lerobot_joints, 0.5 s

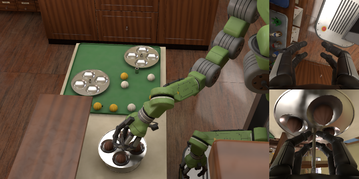R joints -56 29 32 50 131 95 90, 530 313 913, 57 24 -79, -42 91 -3, 9, tips 19 -13 146, 18 13 146, -18 6 146, -18 -4 146. L joints -5 -44 22 95 25 -86 49, 213 188 560, 0 0 -100, -94 -34 0, 39, tips 18 27 147, 18 -27 147, -18 -27 147, -18 27 147. Torso joints 640. Base. Camera 397 997 1889, 8 -70 -71, -99 -12 1
{"right_j1.pos": -55.8, "right_j2.pos": 29.4, "right_j3.pos": 32.3, "right_j4.pos": 50.3, "right_j5.pos": 131.3, "right_j6.pos": 94.8, "right_j7.pos": 90.0, "right_grip.pos": 8, "right_thumb_x.pos": 18.7, "right_thumb_y.pos": -12.8, "right_thumb_z.pos": 146.4, "right_index_x.pos": 18.4, "right_index_y.pos": 12.7, "right_index_z.pos": 145.7, "right_middle_x.pos": -18.4, "right_middle_y.pos": 6.4, "right_middle_z.pos": 145.6, "right_ring_x.pos": -18.4, "right_ring_y.pos": -4.2, "right_ring_z.pos": 145.9, "left_j1.pos": -4.5, "left_j2.pos": -44.3, "left_j3.pos": 21.7, "left_j4.pos": 95.3, "left_j5.pos": 25.2, "left_j6.pos": -86.5, "left_j7.pos": 49.5, "left_grip.pos": 31, "left_thumb_x.pos": 18.4, "left_thumb_y.pos": 27.5, "left_thumb_z.pos": 146.8, "left_index_x.pos": 18.4, "left_index_y.pos": -27.3, "left_index_z.pos": 146.6, "left_middle_x.pos": -18.4, "left_middle_y.pos": -27.3, "left_middle_z.pos": 146.6, "left_ring_x.pos": -18.4, "left_ring_y.pos": 27.4, "left_ring_z.pos": 146.6, "t1.pos": 639.8, "forward.pos": 0.0, "left.pos": 0.0, "turn_left.pos": 0.0}

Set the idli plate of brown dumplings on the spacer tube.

{"right_j1.pos": -55.7, "right_j2.pos": 29.0, "right_j3.pos": 30.3, "right_j4.pos": 50.2, "right_j5.pos": 132.6, "right_j6.pos": 91.7, "right_j7.pos": 92.1, "right_grip.pos": 6, "right_thumb_x.pos": 18.7, "right_thumb_y.pos": -13.8, "right_thumb_z.pos": 146.4, "right_index_x.pos": 18.4, "right_index_y.pos": 13.7, "right_index_z.pos": 145.7, "right_middle_x.pos": -18.4, "right_middle_y.pos": 7.5, "right_middle_z.pos": 145.6, "right_ring_x.pos": -18.4, "right_ring_y.pos": -5.3, "right_ring_z.pos": 145.9, "left_j1.pos": -4.5, "left_j2.pos": -44.2, "left_j3.pos": 21.7, "left_j4.pos": 95.3, "left_j5.pos": 25.2, "left_j6.pos": -86.5, "left_j7.pos": 49.4, "left_grip.pos": 31, "left_thumb_x.pos": 18.4, "left_thumb_y.pos": 27.7, "left_thumb_z.pos": 146.8, "left_index_x.pos": 18.4, "left_index_y.pos": -27.9, "left_index_z.pos": 146.8, "left_middle_x.pos": -18.4, "left_middle_y.pos": -27.9, "left_middle_z.pos": 146.8, "left_ring_x.pos": -18.4, "left_ring_y.pos": 27.7, "left_ring_z.pos": 146.8, "t1.pos": 639.9, "forward.pos": -0.1, "left.pos": -0.1, "turn_left.pos": 0.0}
